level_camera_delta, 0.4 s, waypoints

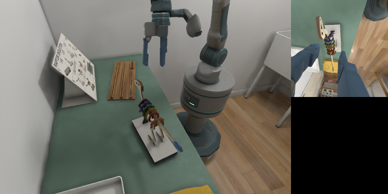R 60 326 570, 3 95 -31, 99 0 12, 50. Camera 649, 0 66 75, 100 0 0

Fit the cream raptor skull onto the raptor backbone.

R503506501500501500500
